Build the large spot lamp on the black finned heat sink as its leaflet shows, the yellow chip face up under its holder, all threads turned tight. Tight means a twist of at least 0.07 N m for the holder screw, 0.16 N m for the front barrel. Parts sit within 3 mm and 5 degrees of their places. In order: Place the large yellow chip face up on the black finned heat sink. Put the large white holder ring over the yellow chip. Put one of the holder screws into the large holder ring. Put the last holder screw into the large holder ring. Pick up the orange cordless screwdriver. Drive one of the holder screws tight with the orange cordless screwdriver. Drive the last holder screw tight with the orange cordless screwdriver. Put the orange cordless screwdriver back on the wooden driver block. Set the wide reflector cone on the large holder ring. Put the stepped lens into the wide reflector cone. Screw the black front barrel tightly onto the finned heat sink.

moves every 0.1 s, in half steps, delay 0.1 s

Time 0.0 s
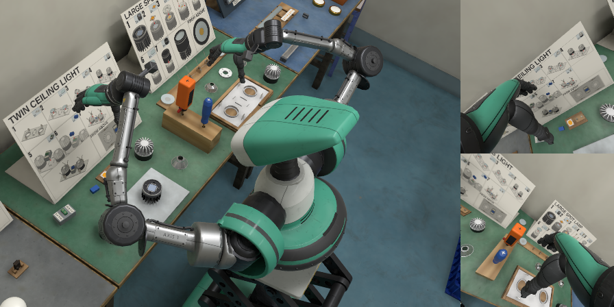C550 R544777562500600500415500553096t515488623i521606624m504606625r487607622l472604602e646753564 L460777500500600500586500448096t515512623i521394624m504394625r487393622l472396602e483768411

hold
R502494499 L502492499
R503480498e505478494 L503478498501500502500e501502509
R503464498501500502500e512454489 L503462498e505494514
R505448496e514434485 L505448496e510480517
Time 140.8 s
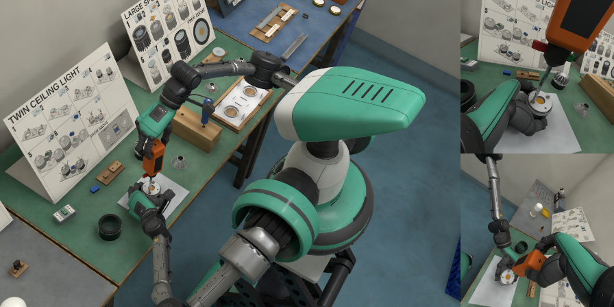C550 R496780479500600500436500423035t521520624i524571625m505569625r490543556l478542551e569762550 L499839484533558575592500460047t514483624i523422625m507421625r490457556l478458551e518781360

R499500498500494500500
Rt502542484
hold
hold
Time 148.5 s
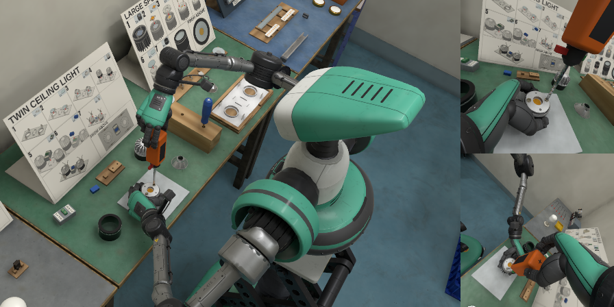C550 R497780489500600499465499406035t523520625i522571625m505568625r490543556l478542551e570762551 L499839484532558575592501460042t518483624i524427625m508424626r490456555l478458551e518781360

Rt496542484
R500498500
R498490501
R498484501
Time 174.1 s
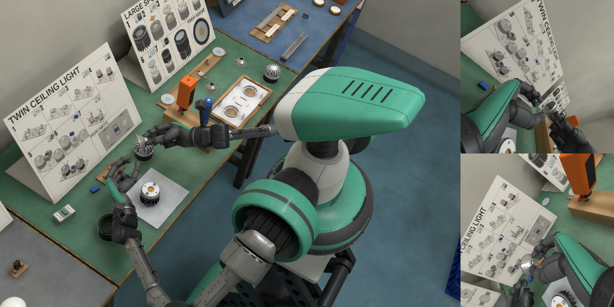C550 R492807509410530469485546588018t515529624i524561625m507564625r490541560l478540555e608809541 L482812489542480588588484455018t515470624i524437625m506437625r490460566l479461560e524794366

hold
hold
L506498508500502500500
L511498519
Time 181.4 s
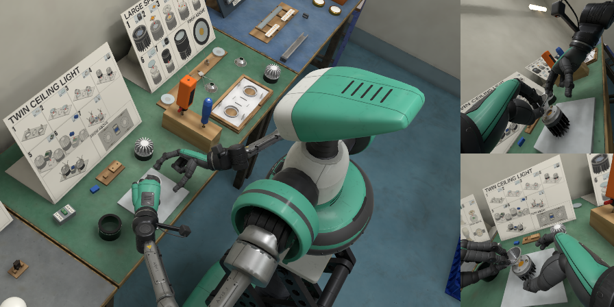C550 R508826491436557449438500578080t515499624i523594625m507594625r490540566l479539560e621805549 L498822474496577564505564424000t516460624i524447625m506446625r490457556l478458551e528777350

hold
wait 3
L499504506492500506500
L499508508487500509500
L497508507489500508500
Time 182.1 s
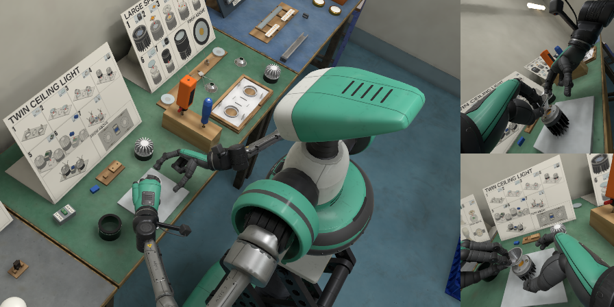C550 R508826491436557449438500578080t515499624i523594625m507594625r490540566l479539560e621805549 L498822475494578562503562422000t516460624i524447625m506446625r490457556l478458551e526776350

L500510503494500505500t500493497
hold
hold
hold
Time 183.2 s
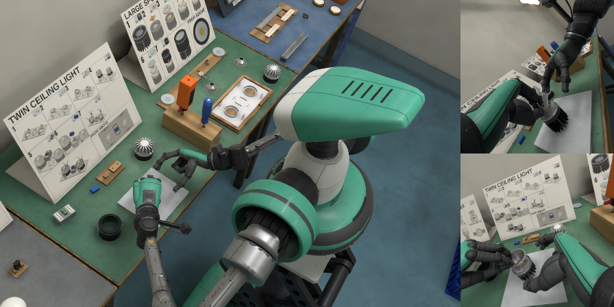C550 R508826491436557449438500578080t515499624i523594625m507594625r490540566l479539560e621805549 L497824475492581558502559419000t515460623i524448625m506446625r490457556l478458551e523773351

L500506500
L500506500
hold
hold
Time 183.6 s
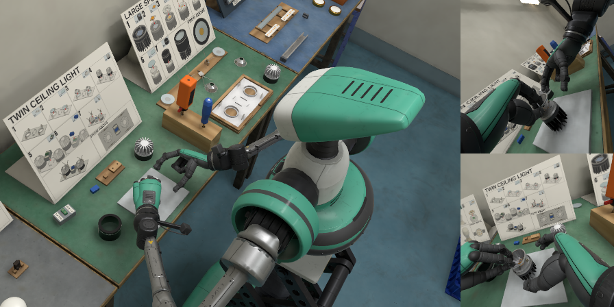C550 R508826491436557449438500578080t515499624i523594625m507594625r490540566l479539560e621805549 L497825475492581559502559419000t515461623i524448625m506447625r490457556l478458551e523774352

hold
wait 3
L502500499
hold
hold
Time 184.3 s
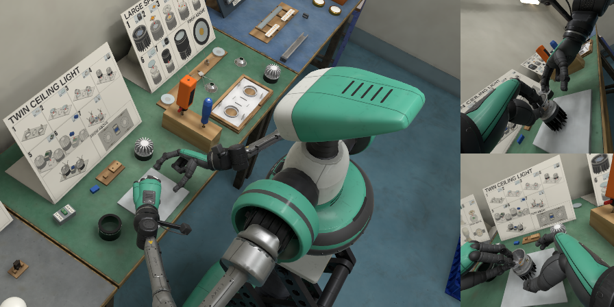C550 R508826491436557449438500578080t515499624i523594625m507594625r490540566l479539560e621805549 L497825475492581559502559419000t515461623i524448625m506447625r490457556l478458551e523774352

hold
L500500500t500495499i500501500m500502499l501500501
L499500498r500500501
Ll501501502
L502500499i499502499r500501501
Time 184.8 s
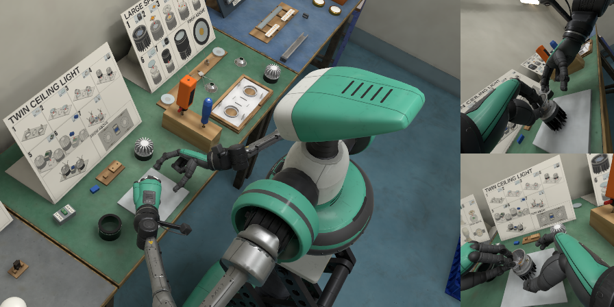C550 R508826491436557449438500578080t515499624i523594625m507594625r490540566l479539560e621805549 L497825475492581559502559419000t515461624i524447625m507446625r490457557l478458551e523774352

hold
L503500500
L501500502
hold
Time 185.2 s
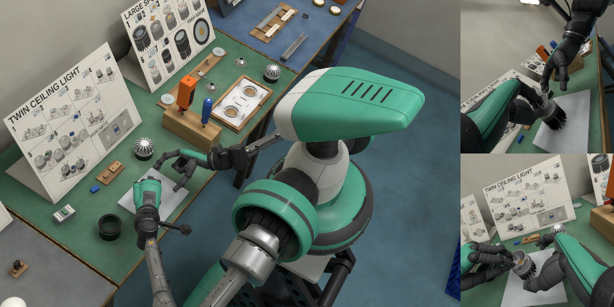C550 R508826491436557449438500578080t515499624i523594625m507594625r490540566l479539560e621805549 L498826475492581558502559419000t515461624i524447625m507446625r490458558l479459553e523774351

L500500503
hold
L498500501
L497500500
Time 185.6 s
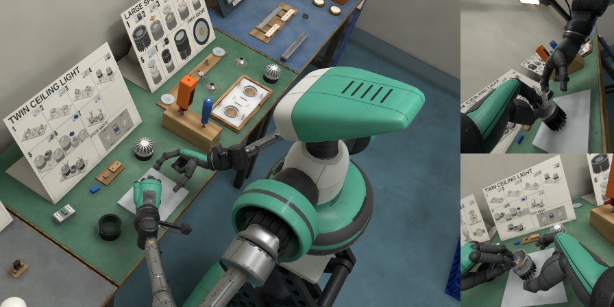C550 R508826491436557449438500578080t515499624i523594625m507594625r490540566l479539560e621805549 L498826475492581559502559419000t515461624i524447625m507446625r490458558l479459553e523774352

L499500498
hold
hold
L502500499
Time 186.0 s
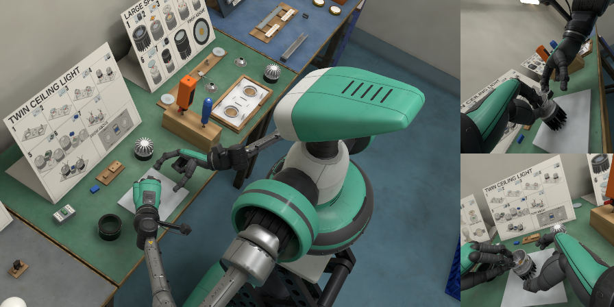C550 R508826491436557449438500578080t515499624i523594625m507594625r490540566l479539560e621805549 L497826475492581559502559419000t515461624i524447625m507446625r490458558l479459553e523774352

hold
hold
hold
hold
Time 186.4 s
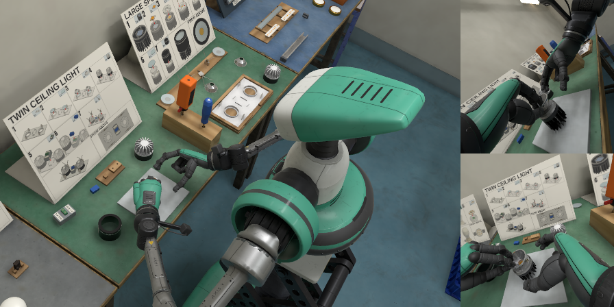C550 R508826491436557449438500578080t515499624i523594625m507594625r490540566l479539560e621805549 L498826475492581559502559419000t515461624i524447625m507446625r490458558l479459553e523774352

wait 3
Lt500497499i500501500m500501500
Lt500501500i500501500m500501500
Li500499500m500499500
Lt500502500i500498500m500498500
Lt500502500i500497500m500497500
Lt500503500i500497500m500497500
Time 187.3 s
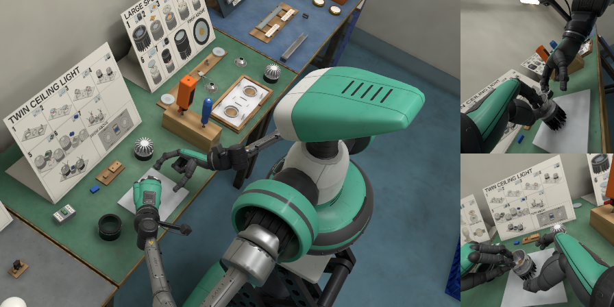C550 R508826491436557449438500578080t515499624i523594625m507594625r490540566l479539560e621805549 L498826475492581559502559419002t515462624i524446625m507445625r490458558l479459553e523774352

Lt500504500i500493500m500495500r500500502l500500502
Lt500504500m500495500l500500503
Lr500503504l500501503
Lr500503504l500500503
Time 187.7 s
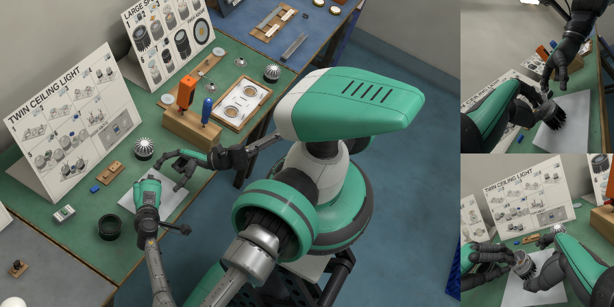C550 R508826491436557449438500578080t515499624i523594625m507594625r490540566l479539560e621805549 L498826475492581558502559419012t515466624i524440625m507440625r490458559l478459554e523774352

Ll500500502
Lr500500502l500500502
Lr500500502
hold
Lr500499501l501501501
L500496500r500499501l501501501
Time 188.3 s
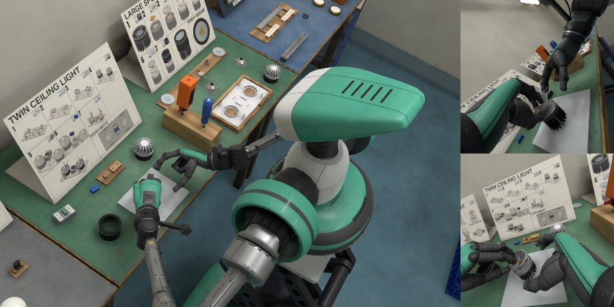C550 R508826491436557449438500578080t515499624i523594625m507594625r490540566l479539560e621805549 L498826475492581559502559419014t515468624i524438625m507438625r490461565l478460558e523774352

L501492494
L502480486
L505466479
L505458476
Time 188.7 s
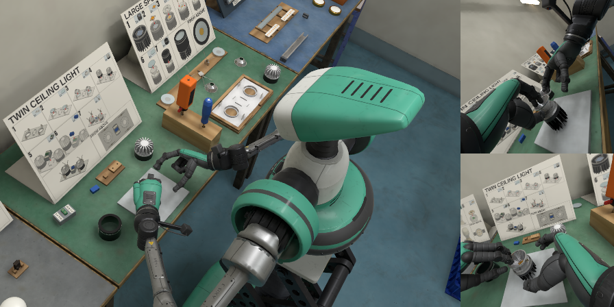C550 R508826491436557449438500578080t515499624i523594625m507594625r490540566l479539560e621805549 L498823473492581559502559419014t515468624i524438625m507438625r490460566l479461559e524772350

L505462479
L505474486
L501486494
hold
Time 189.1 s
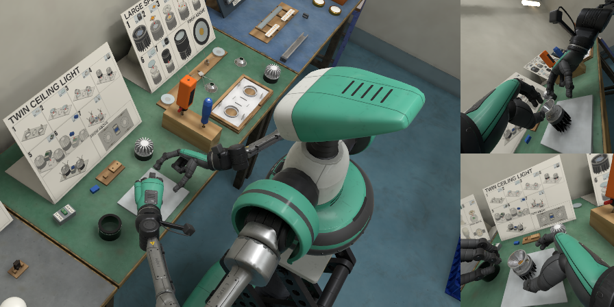C550 R508826491436557449438500578080t515499624i523594625m507594625r490540566l479539560e621805549 L499816469492581558502559419014t515468624i524438625m507438625r490460566l479461559e525764347

L500500500
hold
hold
hold
hold
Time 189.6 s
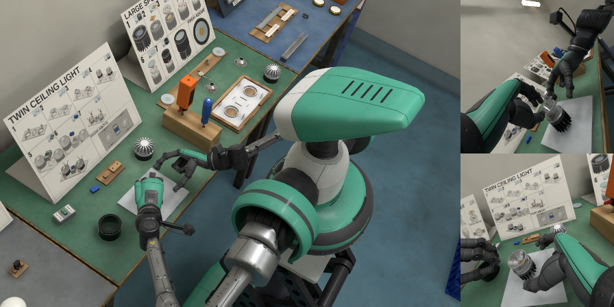C550 R508826491436557449438500578080t515499624i523594625m507594625r490540566l479539560e621805549 L498816469492581558502559419014t515468624i524438625m507438625r490460566l479461559e525764347

hold
L498498501499502498500 B500498503
R500500503500502500500 L497498502 B500496506
R500500503500504500500 L495498503498504501500 B500494509
R501500504500506500500 L496500505500506503500 B500493511
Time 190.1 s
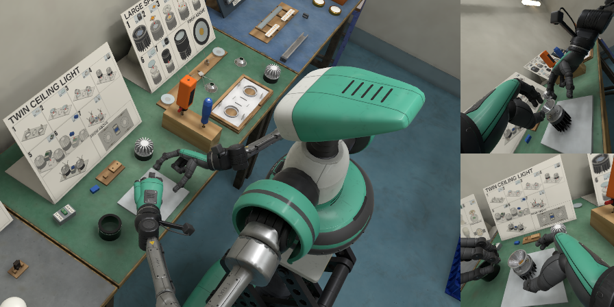C550 R508826491436557449438500578080t515499624i523594625m507594625r490540566l479539560e620805550 L498816469492581558502558419014t515468624i524438625m507438625r490460566l479461559e526763347

R500500503500506500500 L495500503500506500500 B500491514
R499500503500506500500 L493500505500506500500 B501490516
R499498503500508500500 L493498507500508500500 B501488518
R501500504500508500500 L491498508500508500500 B501487520
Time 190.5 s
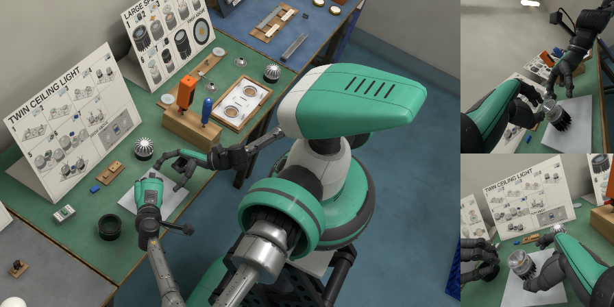C550 R508826491436557449438500578080t515499624i523594625m507594625r490540566l479539560e618806552 L498816469492581558501558419014t515468624i524438625m507438625r490460566l479461559e530764348

R500500504500508500500 L491500508500508500500 B500486522
R500500504500510500500 L493500507500510500500 B501485524
R499498503500510500500 L490500506500510500500 B501484524
R499498503500510500500 L491498508500510500500 B501484524
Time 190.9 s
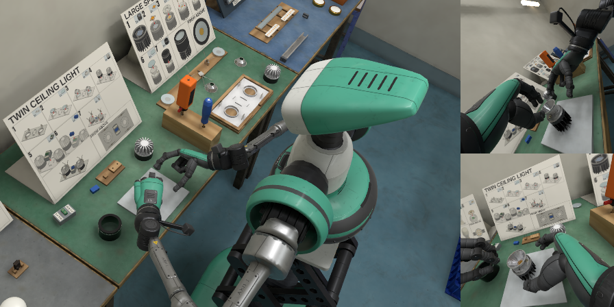C550 R508826491436557449438500578080t515499624i523594625m507594625r490540566l479539560e615807556 L498816469492581558501558419014t515468624i524438625m507438625r490460566l479461559e537768351

R498500505500510500500 L490498510500510500500 B500484524
R499500503500510500500 L490500507500508500500 B500484525
R499500503500510500500 L492500506500508500500 B501485524
R499500503500510500500e496504491 L492500506500508500500 B501486522
